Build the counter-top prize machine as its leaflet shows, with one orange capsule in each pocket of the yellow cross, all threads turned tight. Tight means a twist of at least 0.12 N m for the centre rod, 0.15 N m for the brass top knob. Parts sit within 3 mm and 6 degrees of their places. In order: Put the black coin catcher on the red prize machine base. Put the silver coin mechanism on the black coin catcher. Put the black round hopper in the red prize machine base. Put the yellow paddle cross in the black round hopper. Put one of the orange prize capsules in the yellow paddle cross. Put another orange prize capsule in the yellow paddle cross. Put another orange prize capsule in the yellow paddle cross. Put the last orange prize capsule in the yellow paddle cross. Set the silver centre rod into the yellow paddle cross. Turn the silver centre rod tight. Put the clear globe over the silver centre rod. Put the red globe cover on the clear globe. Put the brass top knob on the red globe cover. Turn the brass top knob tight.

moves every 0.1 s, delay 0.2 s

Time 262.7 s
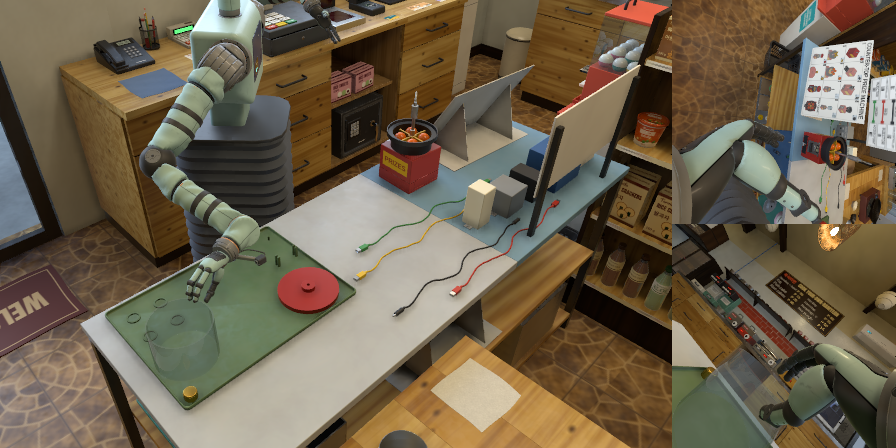C538 R427740481467570437467429438044t513511604i520567605m505567606e392697561 L501674748534508406461411478080t513510603i518411604m503410605e409669806

hold
hold
Rt500504500i500497500m500497500
Rt500506500i500495500m500495500
R501499500i500495500m500495500
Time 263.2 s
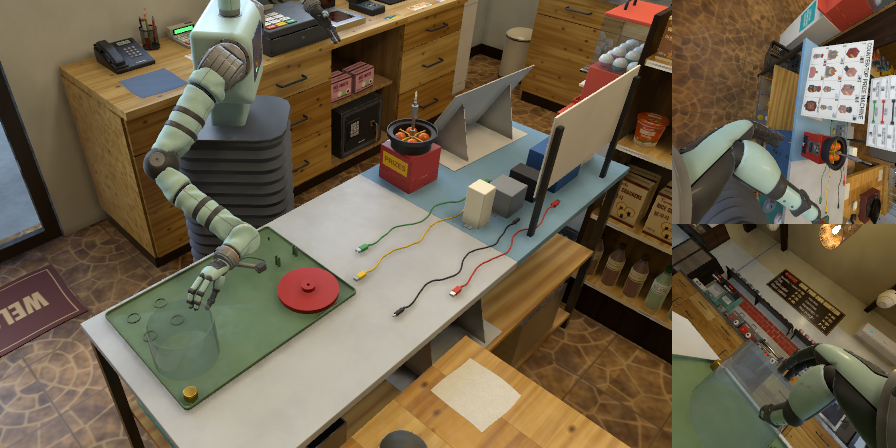C538 R427743481467571437467429438042t513512605i520567605m505567606e393698561 L501674748534508406461411478080t513510603i518411604m503410605e409669806

Rt500505500i500495500m500494500
Rt500504500i500495500m500494500
Rt500504500i500495500m500494500
Rt500504500i500495500m500494500
Rt500504500i500495500m500494500
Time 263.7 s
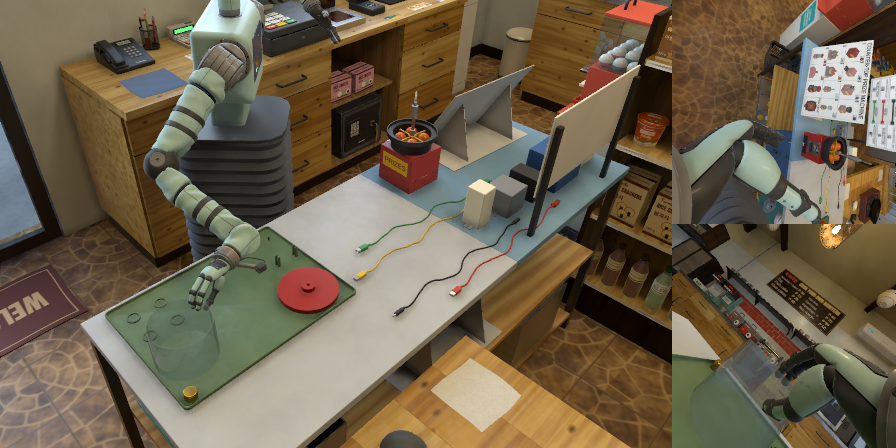C538 R427743481467571437467429438026t513519605i520559605m505558606e393698561 L501674748534508406461411478080t513510603i518411604m503410605e409669806

Rt500505500i500494500m500494500
Rt500505500i500494500m500494500
Rt500505500i500494500m500494500
Rt500505500i500494500m500494500
Rt500505500i500499500m500494500
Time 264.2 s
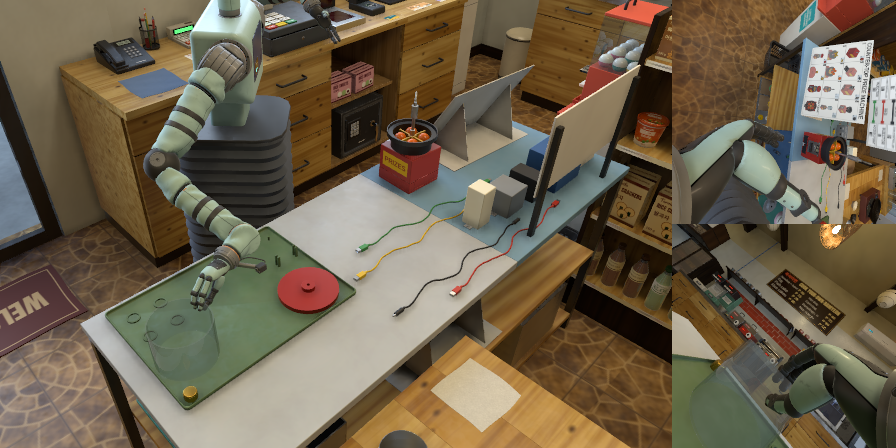C538 R427743481467571437467429438011t513526605i520550606m505548606e393698561 L501674748534508406461411478080t513510603i518411604m503410605e409669806

Rt500503499i499497499m500499499
Rt500507498i499494498m500498498
Rt501512496i498492497m500496497
Rt501512496m500495497
Rt501513496i499492497m500494497
Rt501512496i499493498
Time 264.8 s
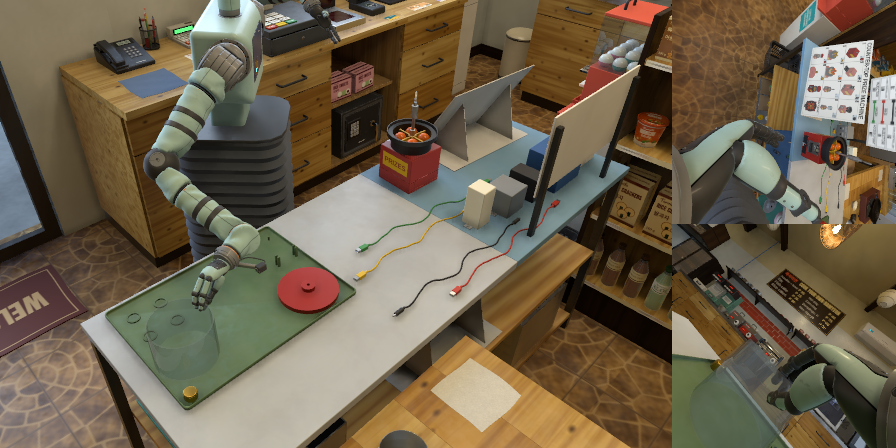C538 R427743481467571437467429438005t513529604i519548605m505545605e393698561 L501674748534508406461411478080t513510603i518411604m503410605e409669806

hold
hold
R500496500
R500491500
R501479500
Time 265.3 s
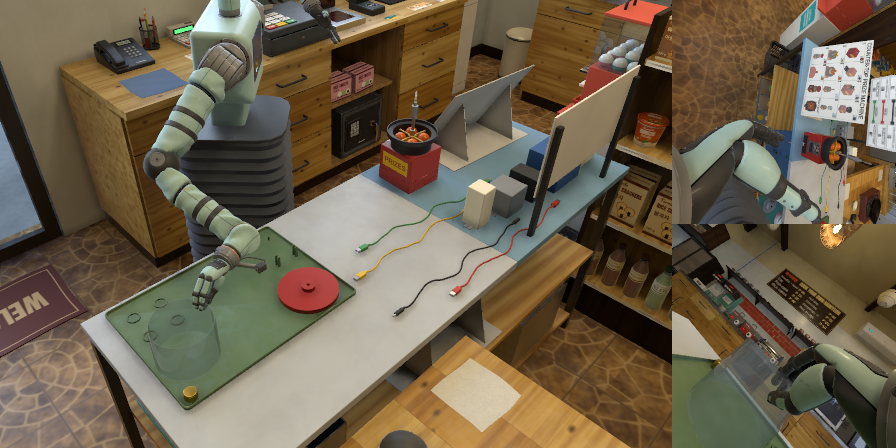C538 R427743481468571437467429437005t513529604i520547605m506545605e393698561 L501674748534508406461411478080t513510603i518411604m503410605e409669806

R503468501e491488497
R516464501498496501500
R532466501497492501500
R543469502497490501500e511494489
R548473504498489501500e515493487
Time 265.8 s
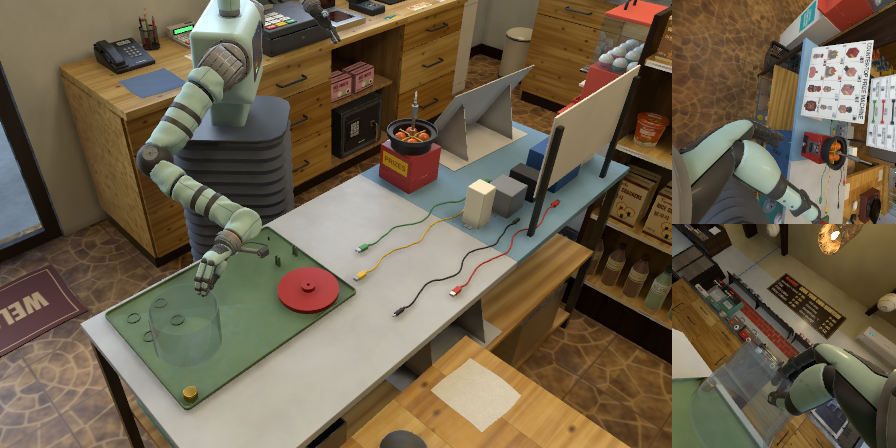C538 R434728481471570434471428436004t512529604i520547605m506544605e391693559 L501674748534508406461411478080t513510603i518411604m503410605e409669806

R549475506499489501500e516493487
R549476508499488500500t503512496e516493487
R548476510498487500500e516493488
R547476512498487500500e517493489
R548476515499487500500e518492489
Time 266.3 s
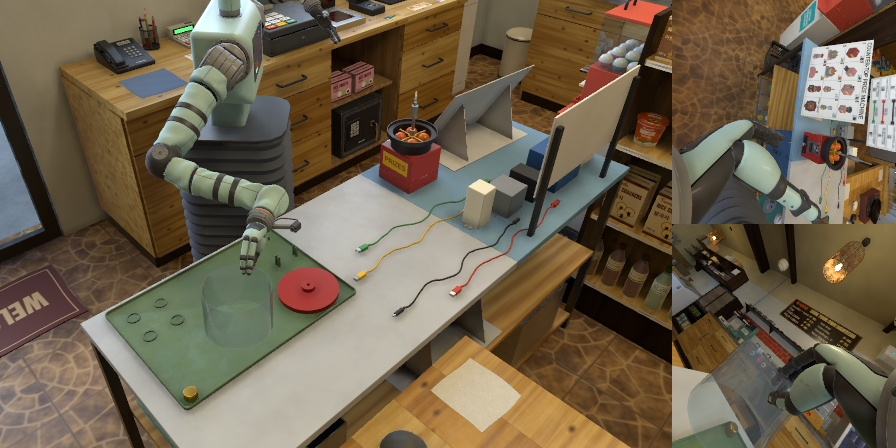C538 R461715484486568428486427433004t513529604i520547605m506544605e400689552 L501674747534508406461411478080t513510603i518411604m503410605e409669806

R547478517499487500500e519492489
R546478518499487500500e519493490
R545478520500487500500e520493491
R545478523500487500500e521492491
R544479525499487500500e521492492
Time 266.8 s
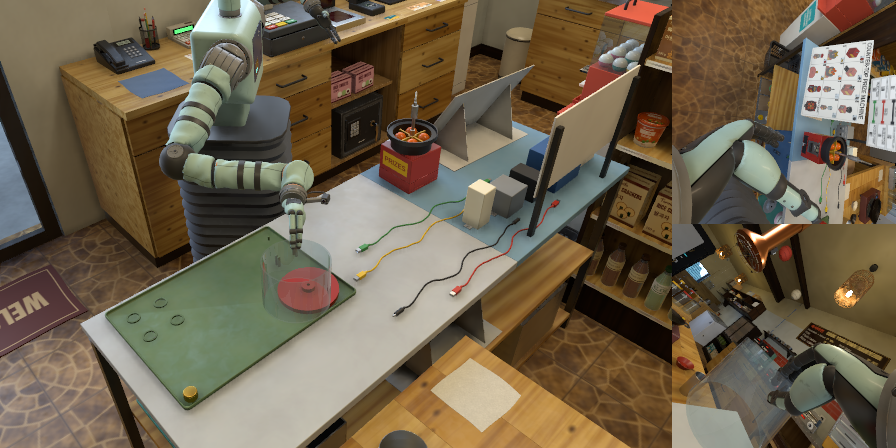C538 R488703494503568426503426433004t513529604i520547605m506544605e411686546 L501674748534508406461411478080t513510603i518411604m503410605e409669806

R542480527499486500500e521492493
R541480529500486499500e522493494
R540480532500486499500e523496496
R539480533500486500500e524496497
R537480535500486500500e524494497
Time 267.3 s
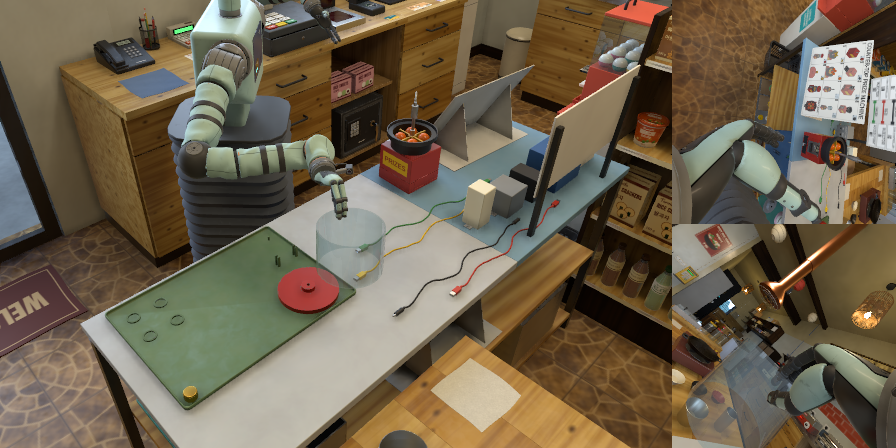C538 R512693509522567429519426436004t513529604i520547605m506544605e424683543 L501674748534508406461411478080t513510603i518411604m503410605e409669806

R536481537500486499500t503513496i500495499e524495498
R534481538500486499500e524496499
R532481540500486499500e524497500
R530482542500486500500e524498501
R528482544500486500500e525497502
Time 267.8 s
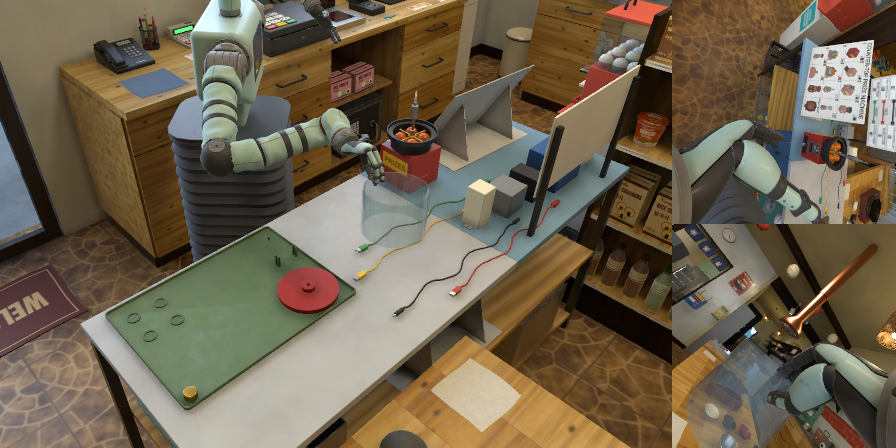C538 R532683530539567437535426443005t513529604i521548606m506544605e438681543 L501675748534508406461411478080t513510603i518411604m503410605e409669806

R525482545500485499500
R523483546500485499500
R521483547500485499500
R519482548500484499500e524497506
R517482549501483500500e523494505
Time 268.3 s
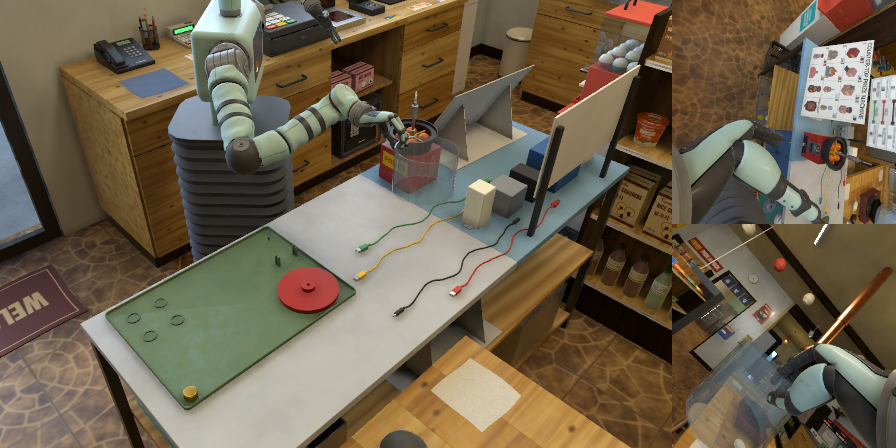C538 R546674555554567449549426454005t513529604i521548606m506544605e452682546 L502675748534508406461411478080t513510603i518411604m503410605e409669806

R514482549501483500500e523496507
R511482550500483500500e522497508
R509482551500483499500e522497509
R507483551501482499500t504513496i498494498e521496509
R505483552501481500500e521495509
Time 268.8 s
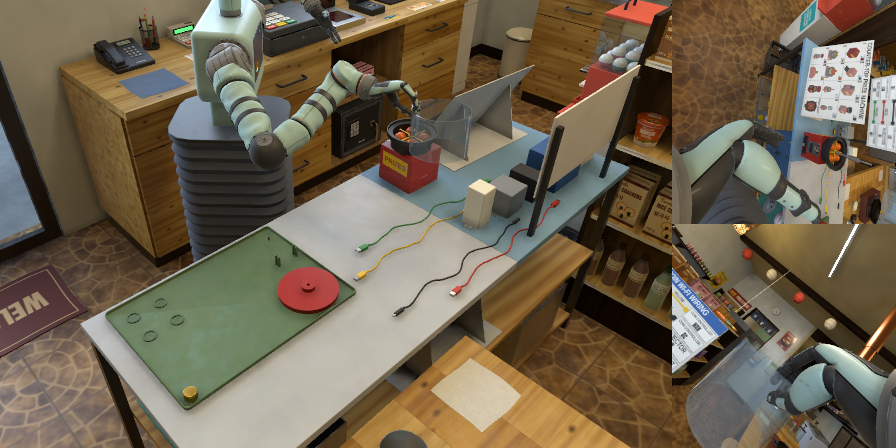C538 R554665583566567467561426471005t513529604i521548606m506545605e465679550 L502675748534508406461411478080t513510603i518411604m503410605e409669806

R502483551501481500500e520494510
R499483551501480500500e519494510
R497484550501480500500e518493510
R495486549501480500500e517493510
R493486548501480500500e516493510
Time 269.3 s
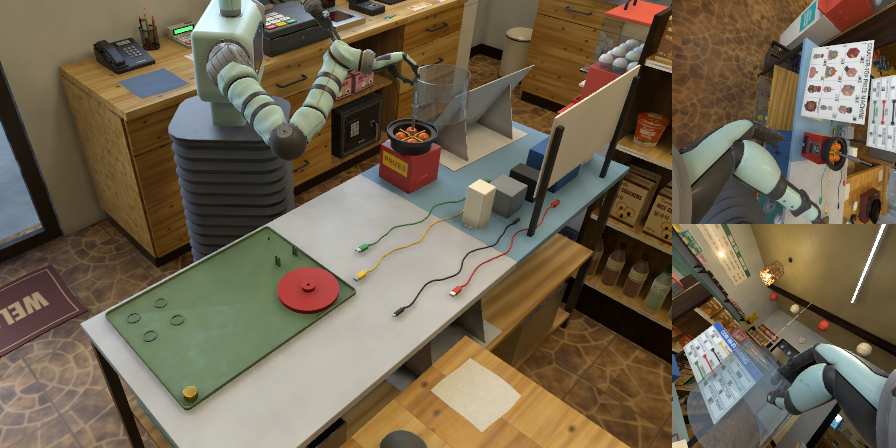C538 R556657612573568493568427494005t514529604i520548606m506544605e477676556 L502675748534508406461411478080t513510603i518411604m503410605e409669806

R491488547500480500500e515494510
R490490545500480501500e513495510
R489494542501481501500e511497510
R489507536501483501500
R490521527501487501500
